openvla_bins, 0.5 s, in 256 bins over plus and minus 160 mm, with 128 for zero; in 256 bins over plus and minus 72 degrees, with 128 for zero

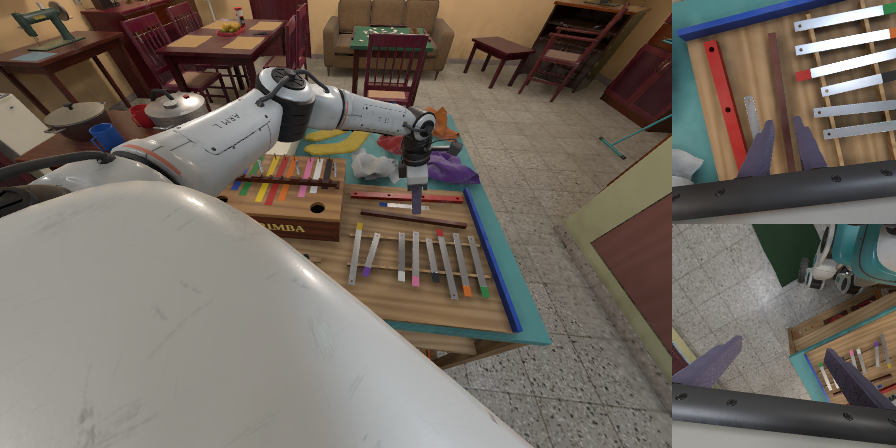R 393 144 -4, 0 62 78, -74 -52 41, 128. L 245 -56 682, 26 64 72, -19 77 -61, 30. Base. Head 42 52. Camera 582, 0 -62 -78

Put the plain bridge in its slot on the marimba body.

128 128 128 128 128 128 255 128 138 140 128 128 128 60 128 128 128 128 128
